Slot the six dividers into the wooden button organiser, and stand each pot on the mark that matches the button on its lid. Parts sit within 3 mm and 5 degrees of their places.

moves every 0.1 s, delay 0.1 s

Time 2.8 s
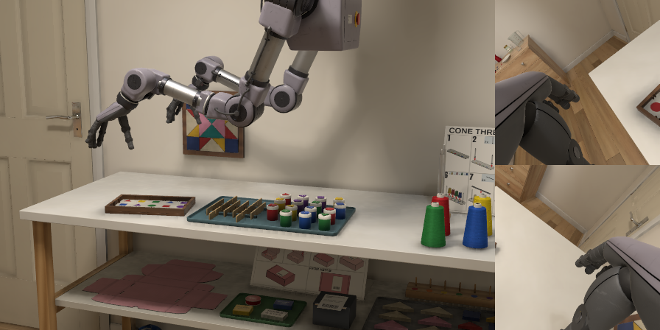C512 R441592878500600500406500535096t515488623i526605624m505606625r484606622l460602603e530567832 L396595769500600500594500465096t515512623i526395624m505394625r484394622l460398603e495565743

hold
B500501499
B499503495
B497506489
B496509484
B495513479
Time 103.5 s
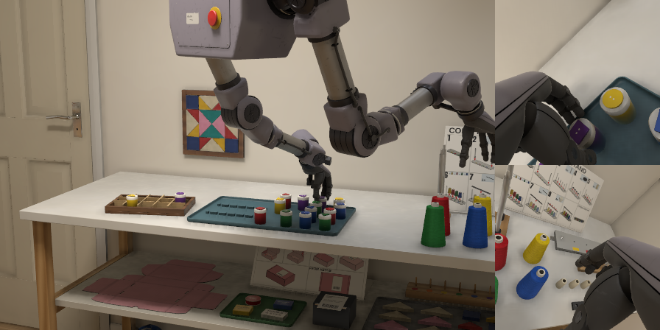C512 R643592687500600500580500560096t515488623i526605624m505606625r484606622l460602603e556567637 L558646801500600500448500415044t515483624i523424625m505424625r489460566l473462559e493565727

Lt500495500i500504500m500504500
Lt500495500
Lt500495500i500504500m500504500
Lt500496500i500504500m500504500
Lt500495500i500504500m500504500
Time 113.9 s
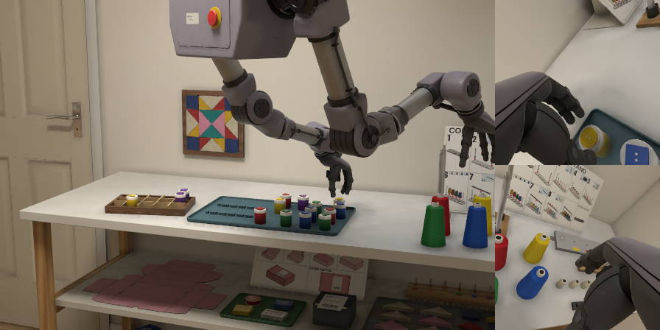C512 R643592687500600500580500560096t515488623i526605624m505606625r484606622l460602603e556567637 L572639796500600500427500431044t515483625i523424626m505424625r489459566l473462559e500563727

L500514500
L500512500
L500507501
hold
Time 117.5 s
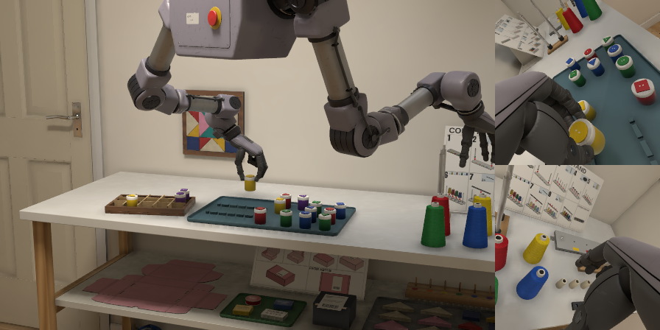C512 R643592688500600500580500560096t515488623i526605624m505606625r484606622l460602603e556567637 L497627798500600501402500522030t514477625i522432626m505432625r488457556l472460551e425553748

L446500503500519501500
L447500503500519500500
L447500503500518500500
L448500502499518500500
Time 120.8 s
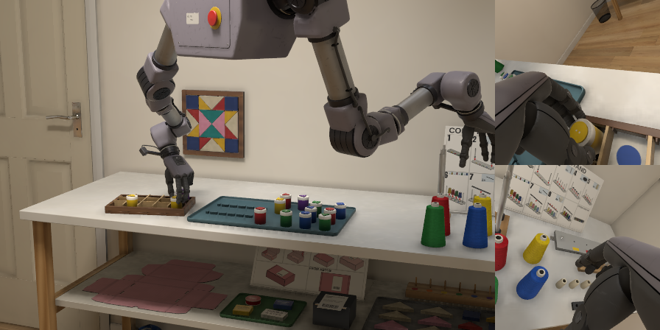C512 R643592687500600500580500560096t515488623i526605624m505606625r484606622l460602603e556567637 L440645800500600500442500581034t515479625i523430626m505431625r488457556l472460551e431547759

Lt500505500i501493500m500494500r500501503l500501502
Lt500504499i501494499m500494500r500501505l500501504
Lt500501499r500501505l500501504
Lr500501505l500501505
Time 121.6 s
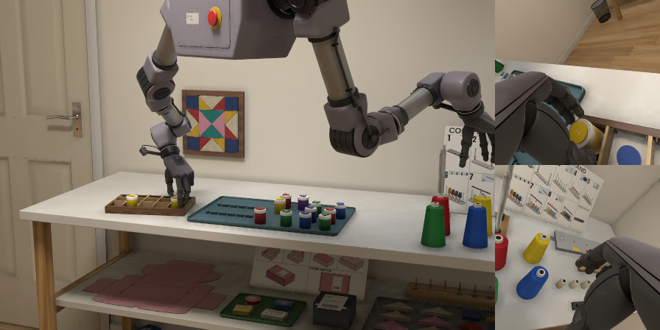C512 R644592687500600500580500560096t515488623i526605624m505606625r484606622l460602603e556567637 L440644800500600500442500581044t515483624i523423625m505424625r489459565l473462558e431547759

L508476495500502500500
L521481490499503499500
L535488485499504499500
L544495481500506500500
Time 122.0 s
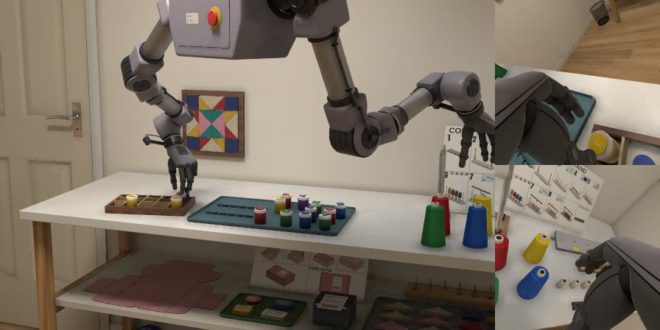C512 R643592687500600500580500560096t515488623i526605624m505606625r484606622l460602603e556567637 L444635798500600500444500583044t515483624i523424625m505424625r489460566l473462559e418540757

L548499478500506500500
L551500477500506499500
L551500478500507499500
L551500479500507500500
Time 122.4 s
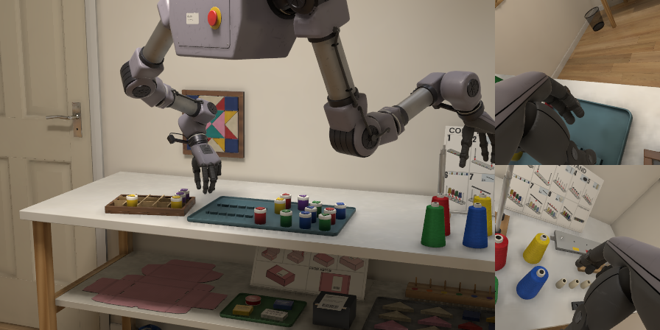C512 R643592687500600500580500560096t515488623i526605624m505606625r484606622l460602603e556567637 L465634789500600500451500587044t515483624i523424625m505424625r489460566l473462559e420546752

L552500478499506500500
L552500478499506500500
L550500478500506500500
L550500478500506500500
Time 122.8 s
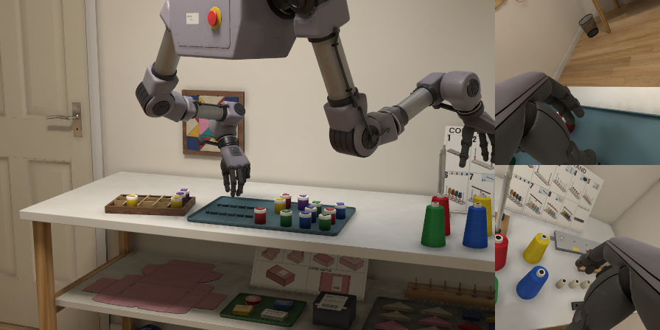C512 R643592687500600500580500560096t515488623i526605624m505606625r484606622l460602603e556567637 L488634779500600500460500592044t515483624i523424625m505424625r489460566l473462559e434559745

L551500478500507500500
L551500478500507500500
L550500478500506500500
L550500478500506500500
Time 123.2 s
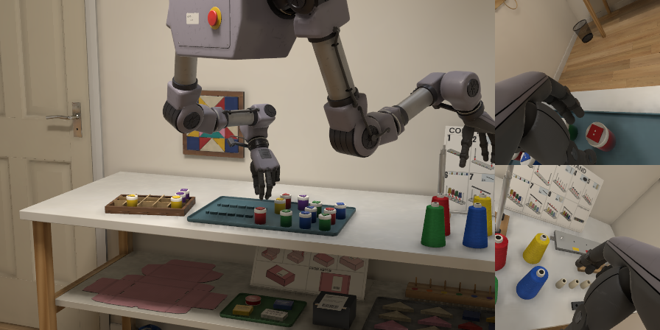C512 R644592687500600500580500560096t515488623i526605624m505606625r484606622l460602603e556567637 L510634769500600500470500595044t515483624i523424625m505424625r489460566l473462559e455568735

L551500478500506500500
L550500479500506500500
L550500478500507500500
L550500478501506500500
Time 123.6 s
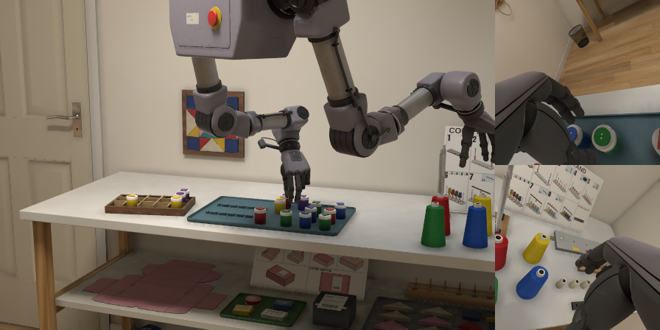C512 R643592687500600500580500560096t515488623i526605624m505606625r484606622l460602603e556567637 L532634759500600500479500598044t515483624i523424625m505424625r489460566l473462559e478570727

L544501481501505500500
L535504485500505500500
L522511491500503500500
L511516495500502500500
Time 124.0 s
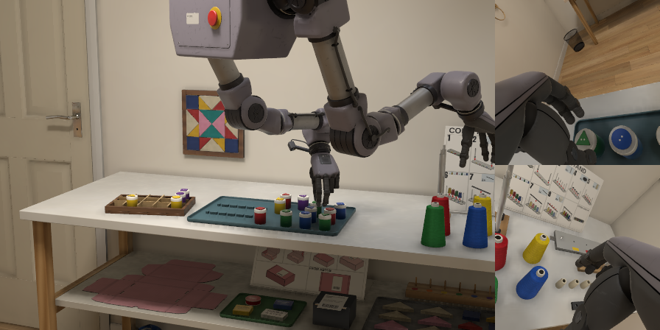C512 R644592687500600500580500560096t515488623i526605624m505606625r484606622l460602603e556567637 L552635751500600500488500599044t515483624i523424625m505424625r489460566l473462559e498565723

L503512498
hold
hold
hold
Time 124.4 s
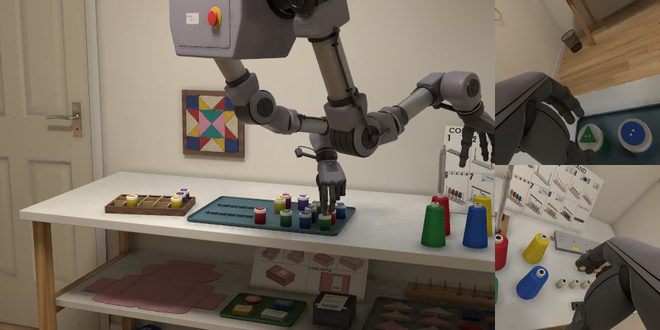C512 R643592687500600500580500560096t515488623i526605624m505606625r484606622l460602603e556567637 L555639750499600500490500599044t515483624i523424625m505424625r489460566l473462559e502562725

L500507500
L501514500
L501515500
L501512500
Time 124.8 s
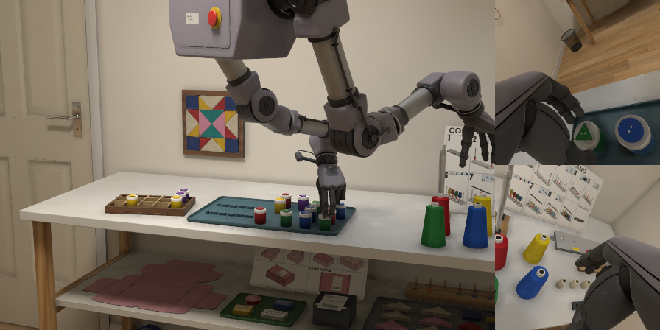C512 R644592687500600500580500560096t515488623i526605624m505606625r484606622l460602603e556567637 L555643749499600500490500599044t515483624i523424625m505424625r489460566l473462559e503561726

L500507500
hold
hold
Lt500499500i500501500m500502500
Lt500495500i500505500m500505500
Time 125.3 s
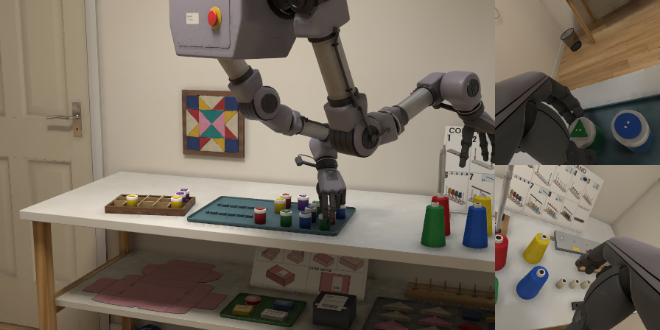C512 R643592687500600500580500560096t515488623i526605624m505606625r484606622l460602603e556567637 L555646750500600500490500599044t515483624i523424625m505424625r489460566l473462559e505560727

Lm500505500
Li500504500m500505500
Lt500497500i500504500m500505500
Lt500497500i500504500m500505500
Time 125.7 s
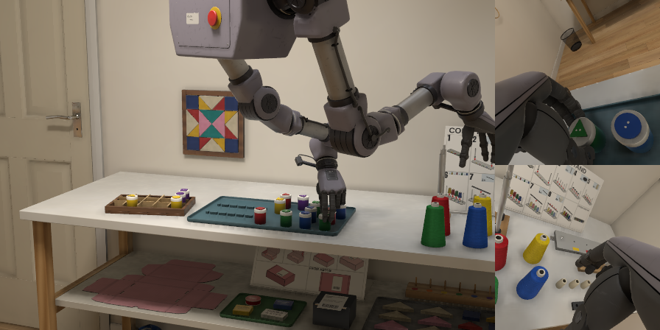C512 R643592687500600500580500560096t515488623i526605624m505606625r484606622l460602603e556567637 L555646750500600500490500599034t515478624i523429625m505430625r489460566l473462559e505560727

Lt500501500i500499500m500505500
Lt501497500i500501500m500501500
Lt501492498i500503499m500502498r500499498l500500498
Lt501490498i500504499r500500497
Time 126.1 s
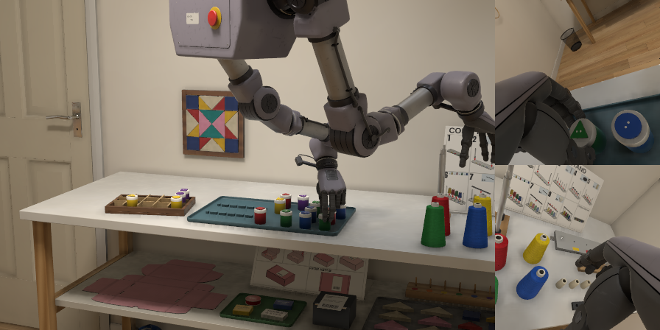C512 R643592687500600500580500560096t515488623i526605624m505606625r484606622l460602603e556567637 L555646750500600500490500599033t515479624i523430625m505432626r489460566l473462559e505560727

L500498500t500493499r500500497l500500497
L500487500m500504499r500500497
L500475500t500493499r500500497l500500498
L500467499500498500500t501492498i500504499r500500497l500500498
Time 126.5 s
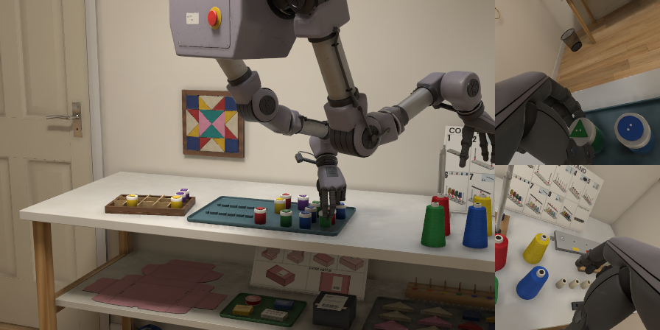C512 R644592688500600500580500560096t515488623i526605624m505606625r484606622l460602603e556567637 L555642750500600500490500599031t515478624i523430625m505432625r489460562l473462556e504561726

L499466500500495500500t501490498i500505499m500505499r500500497l500500498
L494473502500490500500t501489498r500499497l500499498
L489483504500484500500i500506499l500499498
L484491506499481500500r500499498l500499498
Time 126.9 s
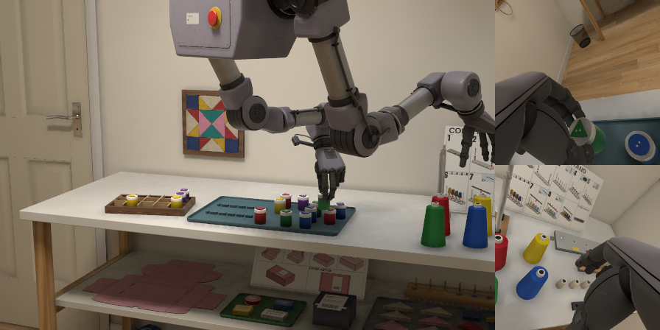C512 R644592687500600500580500560096t515488623i526605624m505606625r484606622l460602603e557567637 L554629750500600501478499598030t515477624i523430625m505432625r488459558l473462554e497565721

L482496507499481500500r500499499l500499498
L481498508500481500500
L481500508500481500500r500499499l500499499
L480500508500482500500
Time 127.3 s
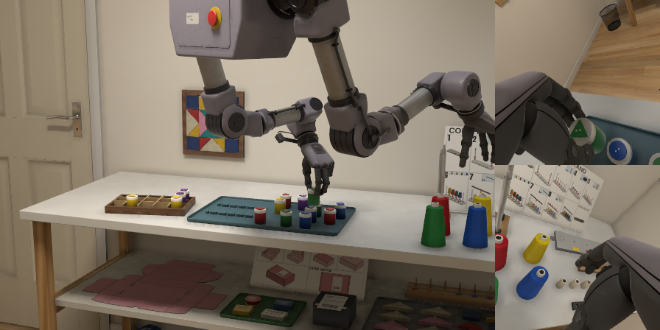C512 R644592687500600500580500560096t515488623i526605624m505606625r484606622l460602603e557567637 L546627753500600500451500587030t515477624i523430625m505432625r488458557l472460551e483570720

L480500508500482500500
L480501507500482500500
L479501508500481500500
L480500508500482500500
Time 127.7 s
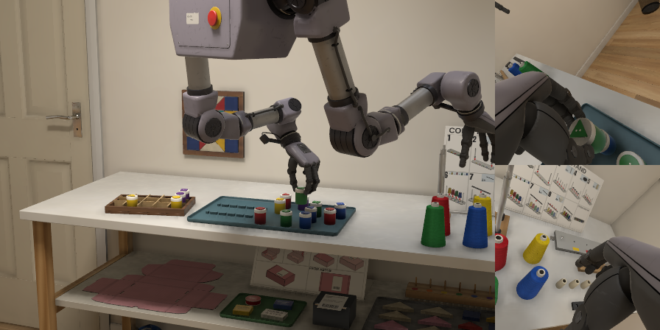C512 R643592687500600500580500560096t515488623i526605624m505606625r484606622l460602603e557567637 L537627757500600500428500570030t515477624i523430625m505432625r488458556l472460551e467573720

L480500508500482499500
L479500508500482499500
L478500508500481500500
L479500508500481500500
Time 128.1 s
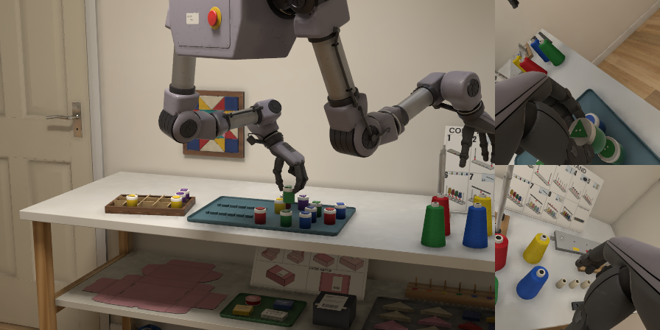C512 R643592687500600500580500560096t515488623i526605624m505606625r484606622l460602603e557567637 L527627760500600500412500547030t515477624i523430625m505432625r488458556l472460551e451572720

L478501509500481500500
L477501509500481500500
L477500509500482500500
L477500509500482500500
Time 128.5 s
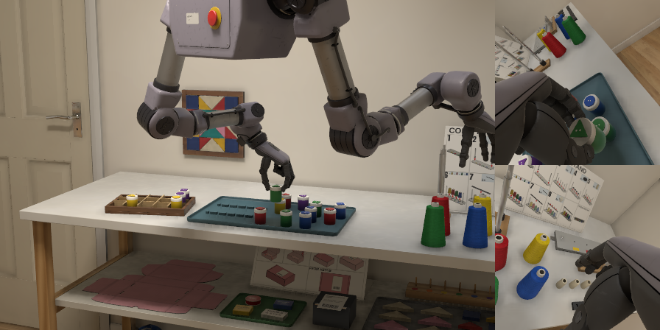C512 R643592687500600500580500560096t515488623i526605624m505606625r484606622l460602603e557567637 L518627764500600500402500519030t515477624i523430625m505432625r488458556l472460551e436569719

L476500509501481500500
L477500509501482500500
L476501509500481500500
L476500510500481500500
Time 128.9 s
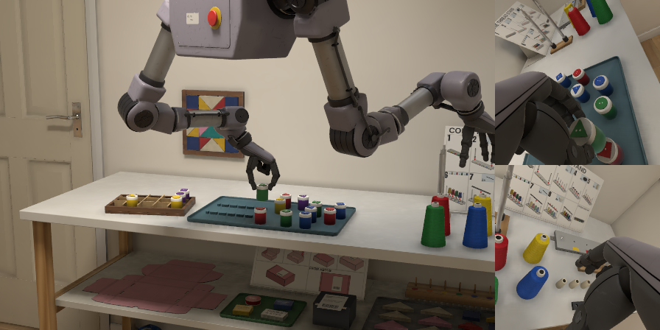C512 R643592687500600500580500560096t515488623i526605624m505606625r484606622l460602603e557567637 L507627768500600500400500491030t515477624i523430625m505432625r488458556l472460551e423563718

L475500509500481500500
L475500509500482500500
L475500510501482500500
L474500510501481500500
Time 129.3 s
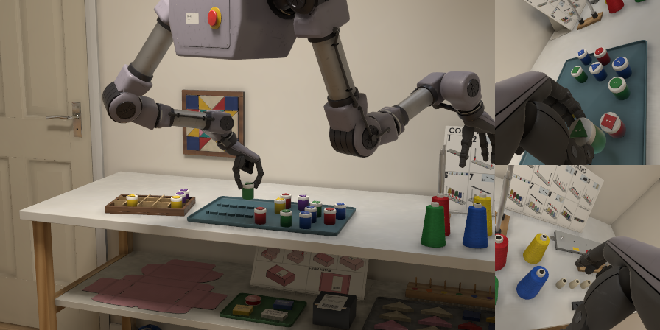C512 R643592687500600500580500560096t515488623i526605624m505606625r484606622l460602603e556567637 L496627773500600500407500463030t515477624i523430625m505432625r488458556l472460551e413557717

L473501510500481500500
L473501511500481501500
L473500511500482501500
L472500510500482500500
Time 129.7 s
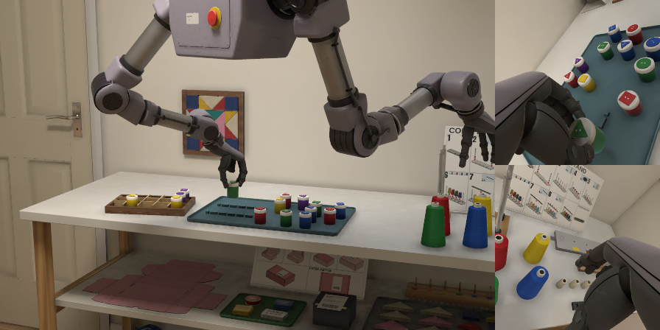C512 R643592687500600500580500560096t515488623i526605624m505606625r484606622l460602603e556567637 L485627777500600500421500438030t515477624i523430625m505432625r488458556l472460551e405551717

L470501511500481500500
L470501512501480500500
L471500512501481500500
L469500512500481500500
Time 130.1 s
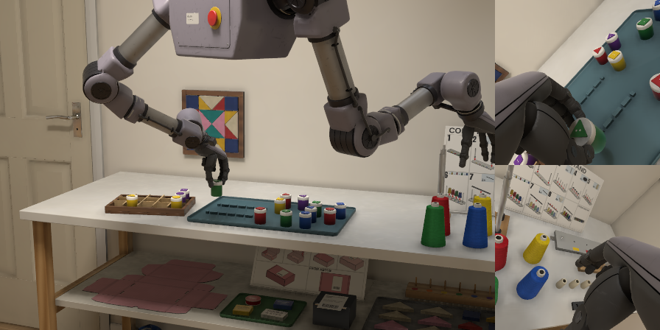C512 R644592687500600500580500560096t515488623i526605624m505606625r484606622l460602603e556567637 L471627782500600500442500418030t515477624i523430625m505432625r488458556l472460551e399544719

L468500513500481500500
L467500513500481500500
L465500513500481500500
L464500514500481500500
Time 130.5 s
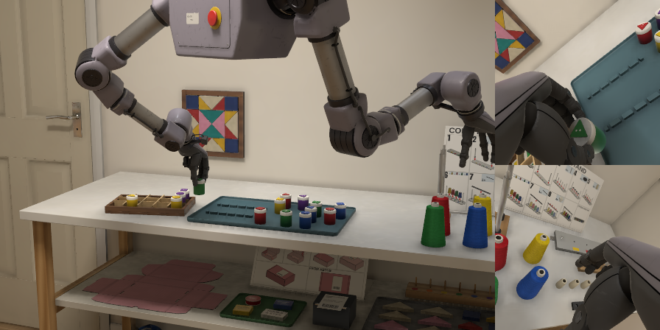C512 R643592687500600500580500560096t515488623i526605624m505606625r484606622l460602603e556567637 L457627788500600500467500406030t515477624i523430625m505432625r488458556l472460551e394536724

L462500515500480500500
L462500515500481500500
L460500516500481500500
L458500517500481500500
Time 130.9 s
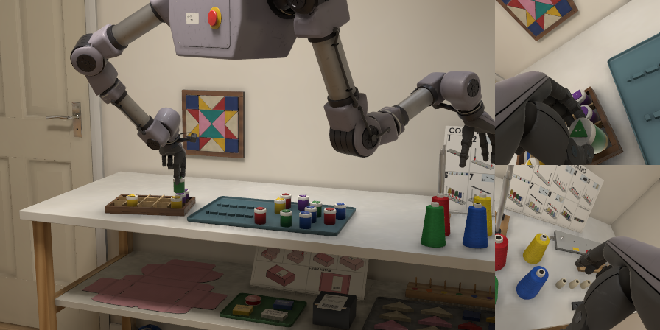C512 R643592687500600500580500560096t515488623i526605624m505606625r484606622l460602603e556567637 L440627795500600500496500400030t515477624i523430625m505432625r488458556l472460551e390527731

L457500517500481501500
L459500516500483501500
L462501515501485500500
L472506511501489500500
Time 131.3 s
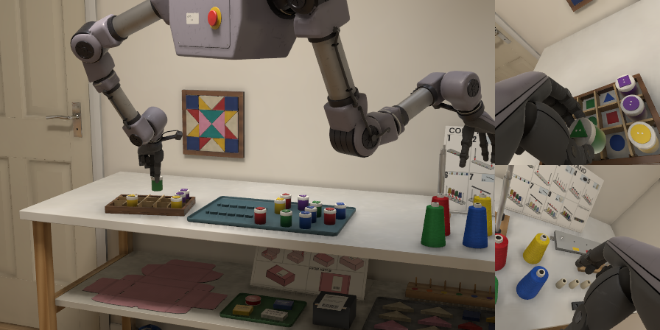C512 R644592687500600500580500560096t515488623i526605624m505606625r484606622l460602603e556567637 L422627802500600500523500403030t515477624i523430625m505432625r488458556l472460551e390518739

L485512505500493500500
L494510501
hold
L499500501500500501500
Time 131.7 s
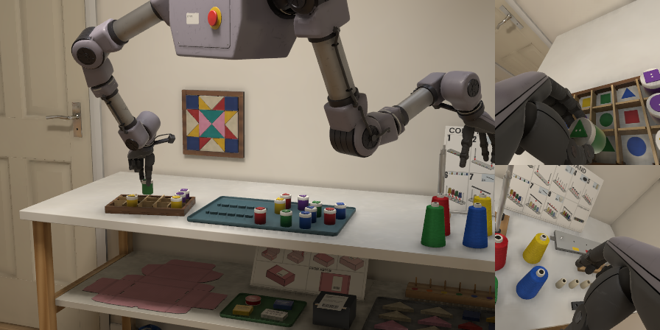C512 R644592687500600500580500560096t515488623i526605624m505606625r484606622l460602603e556567637 L416631804501600500532500405030t515477624i523430625m505432625r488458556l472460551e390522737

hold
hold
L499509499500498500500
L499519499500497500500
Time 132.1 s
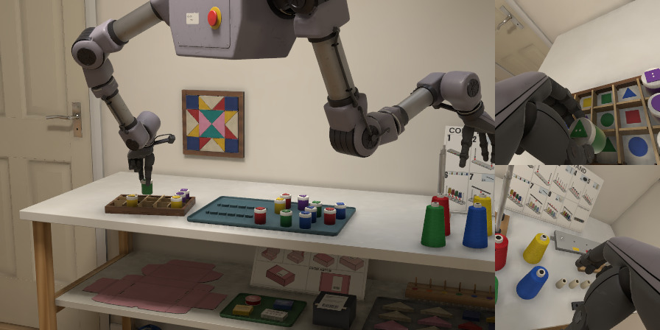C512 R643592688500600500580500560096t515488623i526605624m505606625r484606622l460602603e556567637 L415631804500600500532500405030t515477624i523430625m505432625r488458556l472460551e390522737

L500525498500497500500
L500525499500497500500
L500520500
L500513500
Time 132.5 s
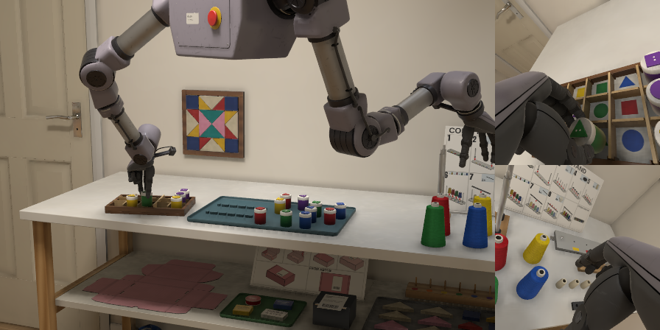C512 R644592687500600500580500560096t515488623i526605624m505606625r484606622l460602603e556567637 L415642804500600500536500407030t515477624i523430625m505432625r488458556l472460551e396536729

L500507500
hold
hold
hold
Lt500495499i500503500m500503499
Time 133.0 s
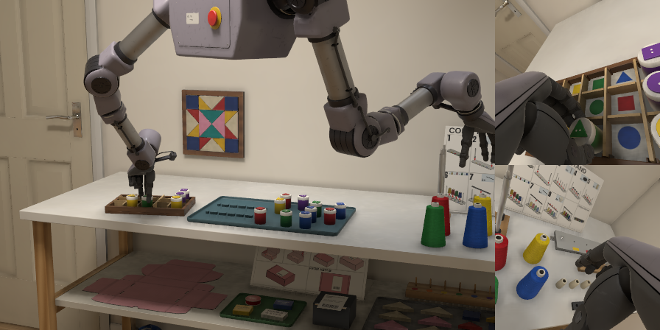C512 R643592687500600500580500560096t515488623i526605624m505606625r484606622l460602603e556567637 L415645804500600500536500407030t515477624i523430625m505432625r488458556l472460551e398541727

Lt500499500i500501500m500501500
Lt500501500i500499500m500499500
hold
Lt500501500i500499500m500499500
Li500498500m500498500
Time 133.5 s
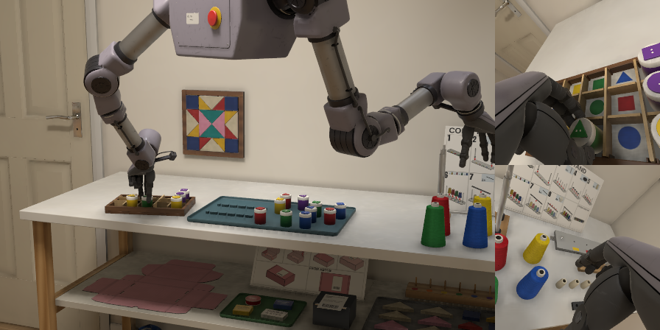C512 R643592687500600500580500560096t515488623i526605624m505606625r484606622l460602603e556567637 L415645804500600500536500407034t515479624i523429625m505431626r488458556l472460551e398541727

Lt500505500i500495500m500495500
Lm500493500r500502505l500501504
Lt500503500r500501505
Lr500500506l500501505
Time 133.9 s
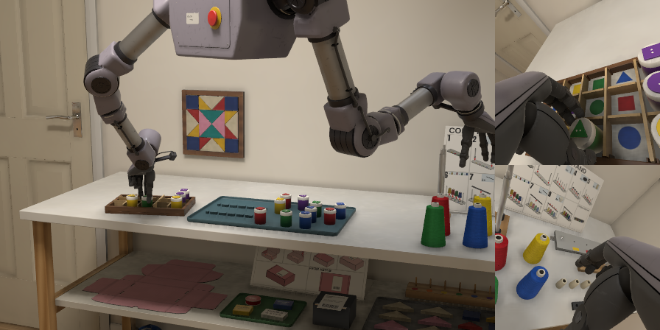C512 R643592687500600500580500560096t515488623i526605624m505606625r484606622l460602603e556567637 L415645804500600500536500407043t514483624i523425625m505425626r488459558l472461553e398541727

L499493500r500501506l500501504
L499481500l500501504
L505476498500503500500r500501503
L516479495500509500500
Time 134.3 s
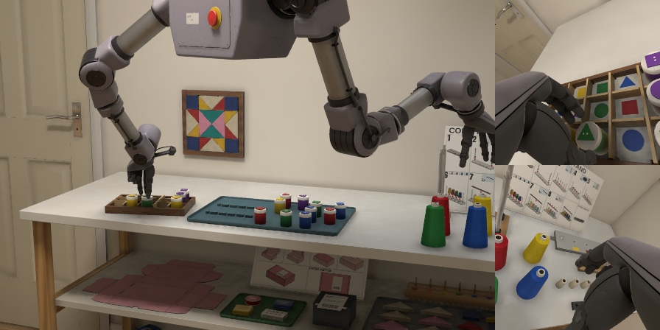C512 R643592687500600500580500560096t515488623i526605624m505606625r484606622l460602603e556567637 L415639804500600500536500407044t514483624i523424625m505423626r489460565l473462559e395536729

L527486490500513500500
L537492485500516500500
L543497483500518500500
L546500482500519500500
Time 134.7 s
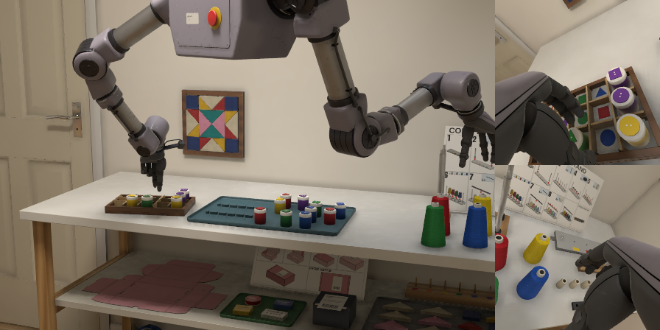C512 R643592688500600500580500560096t515488623i526605624m505606625r484606622l460602603e556567637 L428634799500600500516500401044t514483624i523424625m505423626r489460566l473462559e392530730

L547500482500519500500
L545500483499518499500
L546500483499519499500
L545500483500519500500
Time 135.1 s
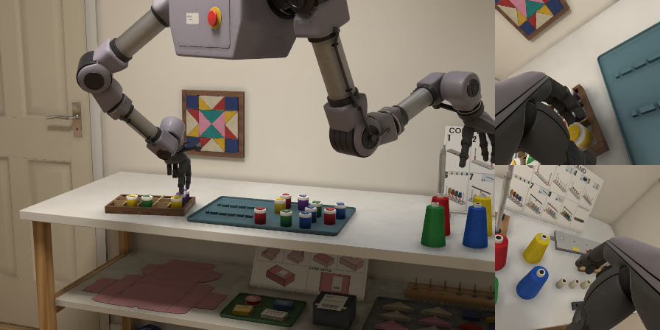C512 R643592687500600500580500560096t515488623i526605624m505606625r484606622l460602603e556567637 L449634791500600500487500401044t514483624i523424625m505423626r489460566l473462559e395538723

L547500482500519500500
L546500482500518499500
L545500482500518499500
L545500482500519500500
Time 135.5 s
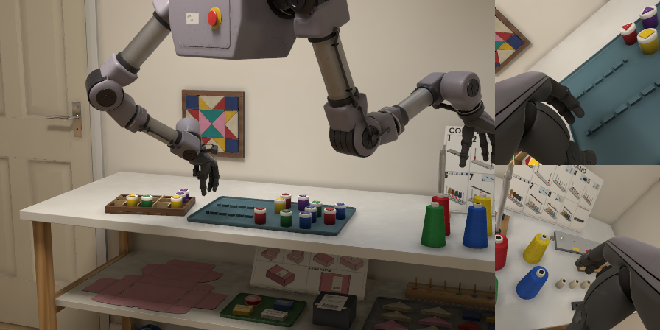C512 R643592687500600500580500560096t515488623i526605624m505606625r484606622l460602603e556567637 L469634783500600500460501408044t514483624i523424625m505423626r489460566l473462559e402549713

L546500483500520500500
L546500483499519500500
L546500482499519500500
L545500482500519500500
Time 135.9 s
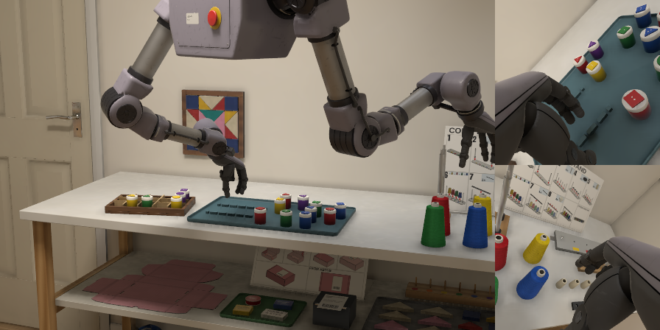C512 R643592687500600500580500560096t515488623i526605624m505606625r484606622l460602603e556567637 L490634775500600500436500424044t514483624i523424625m505423626r489460566l473462559e414559705

L545500482500519500500
L545500483500519500500
L545500483500519500500
L544500483500519500500
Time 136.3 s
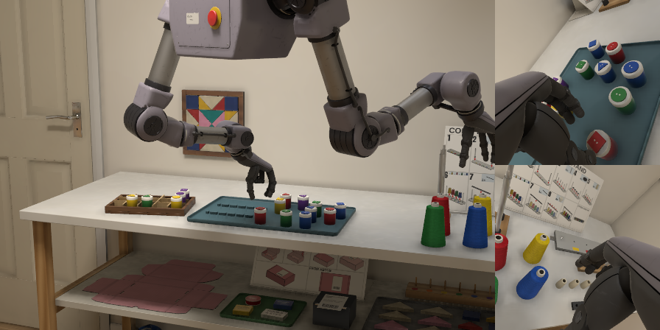C512 R644592687500600500580500560096t515488623i526605624m505606625r484606622l460602603e556567637 L510634767500600501416500445044t514483624i523424625m505423626r489460566l473462559e431568700

L546499483499519500500
L546499483499519500500
L544501483500518500500
L538502485500516500500
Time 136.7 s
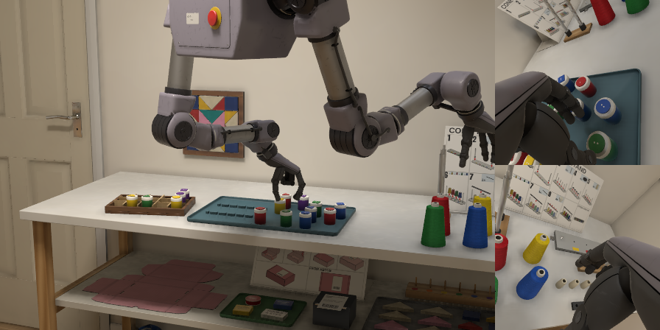C512 R644592688500600500580500560096t515488623i526605624m505606625r484606622l460602603e556567637 L530634759500600500404500471044t514483624i523424625m505423626r489460566l473462559e449573697

L530507488500513499500
L517515494500509499500
L507515497499506500500
L502507499
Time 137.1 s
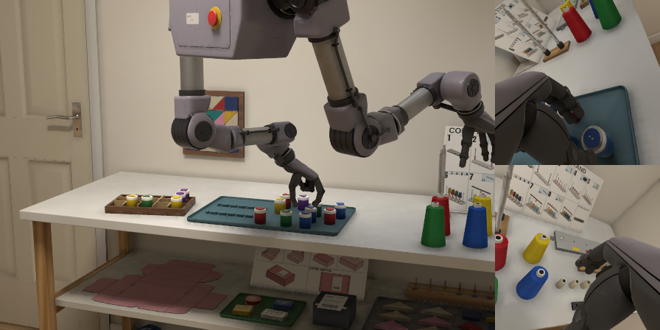C512 R643592687500600500580500560096t515488623i526605624m505606625r484606622l460602603e556567637 L541638755500600500401500489044t514483624i523424625m505423626r489460566l473462559e462574697

hold
hold
hold
L500507501
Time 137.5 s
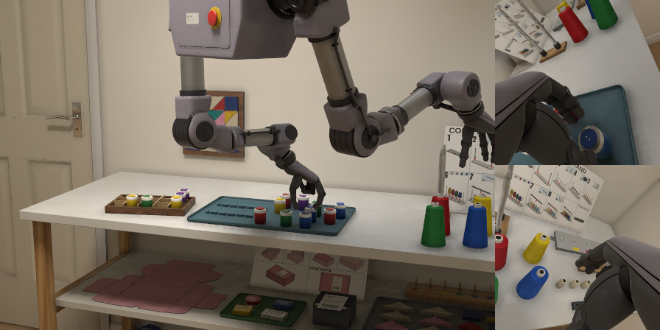C512 R643592687500600500580500560096t515488623i526605624m505606625r484606622l460602603e556567637 L541639755500600500401500490044t514483624i523424625m505423626r489460566l473462559e462574698

L500514501
L499515500
L499512500501500500500
L500507500
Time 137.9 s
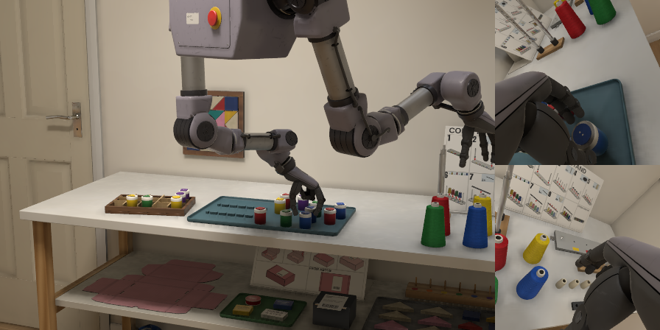C512 R644592687500600500580500560096t515488623i526605624m505606625r484606622l460602603e556567637 L541645755500600500401500490044t514483624i523424625m505423626r489460566l473462559e463574699

hold
hold
Lt501498500i500502500m500502500
Lt501495500i500505500m500506500
hold
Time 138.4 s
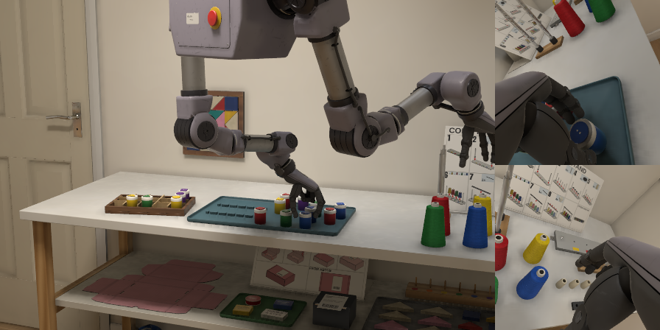C512 R643592687500600500580500560096t515488623i526605624m505606625r484606622l460602603e556567637 L541646755500600500401500490042t515482624i523425625m505424626r489460566l473462559e463574699

Lt500496500i500505500m500506500
Lt500496500i500505500m500506500
Li500505500m500506500
Lt499500500i500501500m500501500
